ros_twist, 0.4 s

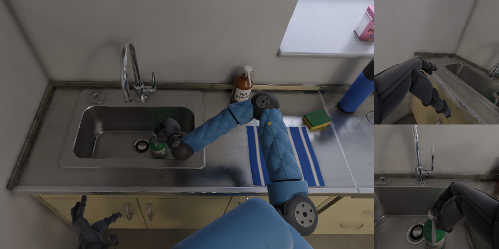R 692 -238 -2, 61 19 -77, 48 -86 17, 0, tips 23 44 81, 23 46 123, 6 44 75, -13 40 67. L 566 107 57, 44 -70 -57, -89 -44 -15, 96, tips 17 13 122, 29 -106 123, 6 -107 125, -18 -107 121. Camera 204 120 891, 39 -42 -82, -71 -70 3

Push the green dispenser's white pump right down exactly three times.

right_twist: {linear: {x: -0.013, y: 0.003, z: -0.064}, angular: {x: 0.00, y: 0.00, z: 0.00}}
right_gripper: {position: 0.000}
right_thumb: {thumb_x: 0.000, thumb_y: 0.000, thumb_z: 0.000}
right_index: {index_x: 0.000, index_y: 0.007, index_z: 0.003}
right_middle: {middle_x: 0.000, middle_y: 0.000, middle_z: 0.000}
right_ring: {ring_x: 0.000, ring_y: 0.000, ring_z: 0.000}
left_twist: {linear: {x: -0.001, y: 0.000, z: 0.001}, angular: {x: 0.00, y: 0.00, z: 0.00}}
left_gripper: {position: 0.096}
left_thumb: {thumb_x: 0.000, thumb_y: 0.000, thumb_z: 0.000}
left_index: {index_x: 0.000, index_y: 0.000, index_z: 0.000}
left_middle: {middle_x: 0.000, middle_y: 0.000, middle_z: 0.000}
left_ring: {ring_x: 0.000, ring_y: 0.000, ring_z: 0.000}
